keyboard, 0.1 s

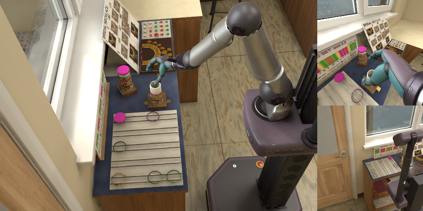R -95 1084 1027, -55 82 -15, -36 -7 93, 68, tips 15 6 125, 23 88 125, 7 88 126, -10 40 66, -21 39 59. Base. Camera 1297, -5 78 62, 100 6 0

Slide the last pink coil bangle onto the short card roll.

> a2 f13 s15 q2 x1
